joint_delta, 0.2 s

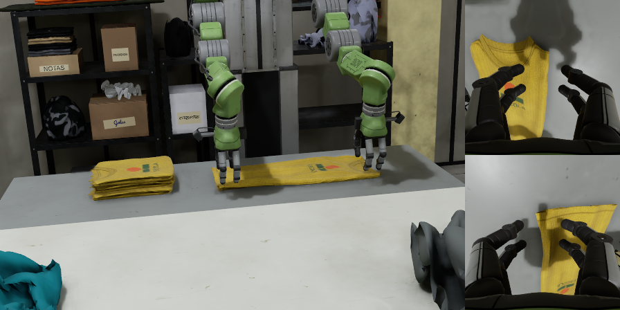R joints 1 23 20 46 133 129 -47, 531 -206 64, -25 0 -97, -97 0 25, 56, tips 18 -36 147, 18 36 146, -18 36 146, -18 -36 146. L joints 0 21 25 42 135 128 -45, 531 198 65, -24 0 -97, 97 0 -24, 56, tips 19 36 147, 18 -36 146, -18 -36 146, -18 36 146. Torso joints 780. Base. Camera 2211 -393 628, -95 11 -29, 13 99 -5

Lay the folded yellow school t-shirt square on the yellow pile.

R500438549563486520487499t500500500i500500500m500500500r500500500 L501436551561490518488501i500500500m500500500r500500500
